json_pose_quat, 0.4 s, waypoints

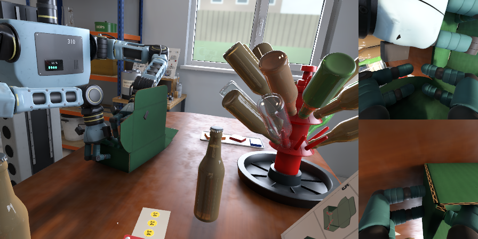R 406 -97 763, 24 3 -97, -1 100 3, 3, tips 19 4 103, 19 23 112, -19 23 111, -19 4 102. L 469 -89 849, 14 -72 -68, 0 69 -73, 10, tips 18 12 109, 19 -15 109, -19 -14 109, -19 14 109. Base. Camera 907 -622 1136, -41 87 -29, 89 44 7
{"right": {"position": [0.406, -0.097, 0.763], "rotation": [0.123, -0.002, 0.992, 0.015], "gripper": 0.003, "thumb": [0.019, 0.004, 0.103], "index": [0.019, 0.023, 0.112], "middle": [-0.019, 0.023, 0.111], "ring": [-0.019, 0.004, 0.102]}, "left": {"position": [0.469, -0.089, 0.849], "rotation": [0.063, -0.028, 0.916, -0.396], "gripper": 0.010, "thumb": [0.018, 0.012, 0.109], "index": [0.019, -0.015, 0.109], "middle": [-0.019, -0.014, 0.109], "ring": [-0.019, 0.014, 0.109]}, "base": [0.000, 0.000, 0.000]}

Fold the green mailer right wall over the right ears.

{"right": {"position": [0.406, -0.097, 0.760], "rotation": [0.122, -0.002, 0.993, 0.008], "gripper": 0.000, "thumb": [0.019, 0.014, 0.091], "index": [0.019, 0.002, 0.101], "middle": [-0.019, 0.000, 0.091], "ring": [-0.019, 0.019, 0.084]}, "left": {"position": [0.469, -0.090, 0.848], "rotation": [0.064, -0.028, 0.915, -0.396], "gripper": 0.000, "thumb": [0.018, 0.004, 0.109], "index": [0.019, -0.007, 0.109], "middle": [-0.019, -0.006, 0.109], "ring": [-0.019, 0.006, 0.109]}}
